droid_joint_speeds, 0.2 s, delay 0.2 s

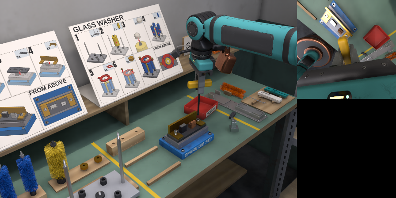R joints 3 4 90 0 85 115, 703 -36 207, 1 0 -100, 88 -48 0, 19. Camera 18 713 749, 69 -53 -50, -62 -78 -4

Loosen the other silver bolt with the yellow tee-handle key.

[0.00, -0.01, 0.06, -0.02, -0.07, 0.39, 1.00]
